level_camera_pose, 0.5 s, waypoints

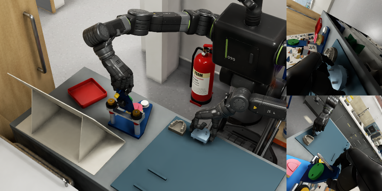R -106 1063 1141, -9 99 -14, 85 0 -53, 20, tips 14 23 124, 14 70 125, 6 45 63, -10 43 56, -22 42 51. L 194 1255 1091, -24 91 -35, 82 0 -57, 49, tips 15 -3 125, 15 -91 126, 6 -44 74, -10 -40 66, -21 -39 60. Base. Camera 1293, -2 69 72, 100 2 0
R474766535491599486585500447020t500500500i500500500m500500500r500500500l500500500 L549814523476591465582500443049t500500500i500500500m500500500r500500500l500500500 B500500500

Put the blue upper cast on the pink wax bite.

R474766535491599486585500447005t501523493i504477493 L549814523476591465582500443026t501479499i501523499m500500497r500500497l501500497
